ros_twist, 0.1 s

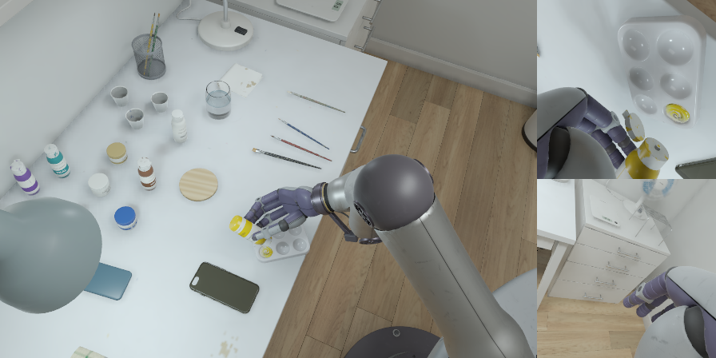R 399 -564 277, 0 0 -100, 100 0 0, 106, tips 16 -12 136, 28 115 137, 5 116 138, -18 116 134. L 505 345 83, 8 95 -30, -75 25 61, 28, tips 16 -26 137, 24 -71 138, 5 -70 138, -13 -63 133. Camera 145 614 946, 44 -35 -83, -54 -84 7

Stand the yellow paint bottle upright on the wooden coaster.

right_twist: {linear: {x: 0.000, y: 0.000, z: 0.000}, angular: {x: 0.00, y: 0.00, z: 0.00}}
right_gripper: {position: 0.106}
right_thumb: {thumb_x: 0.000, thumb_y: 0.000, thumb_z: 0.000}
right_index: {index_x: 0.000, index_y: 0.000, index_z: 0.000}
right_middle: {middle_x: 0.000, middle_y: 0.000, middle_z: 0.000}
right_ring: {ring_x: 0.000, ring_y: 0.000, ring_z: 0.000}
left_twist: {linear: {x: 0.026, y: -0.013, z: 0.042}, angular: {x: 0.22, y: 0.58, z: -0.31}}
left_gripper: {position: 0.013}
left_thumb: {thumb_x: 0.000, thumb_y: 0.000, thumb_z: 0.000}
left_index: {index_x: 0.000, index_y: 0.000, index_z: 0.000}
left_middle: {middle_x: 0.000, middle_y: 0.000, middle_z: 0.000}
left_ring: {ring_x: 0.000, ring_y: 0.000, ring_z: 0.000}
